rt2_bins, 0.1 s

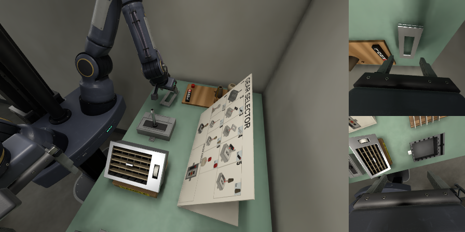R 380 -219 284, 0 0 -100, 0 -100 0, 110. L 310 374 68, -2 53 -85, -100 -4 -1, 71. Base. Camera 632 -181 592, -31 58 -75, 89 45 -2

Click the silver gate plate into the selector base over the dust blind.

0 128 128 128 128 128 128 0 128 128 124 128 128 128 91 128 128 128
